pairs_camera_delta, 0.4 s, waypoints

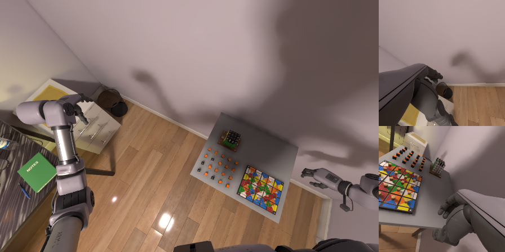R 640 288 779, 0 36 93, -61 -74 29, 34, tips 15 22 124, 23 71 125, 5 71 125, -11 40 66, -27 38 59. L -481 -71 680, 0 36 93, 14 92 -36, 96, tips 15 12 123, 26 -105 124, 5 -106 125, -16 -106 122, -40 -102 103. Base. Camera 946, 0 -36 -93

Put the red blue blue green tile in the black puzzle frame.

done
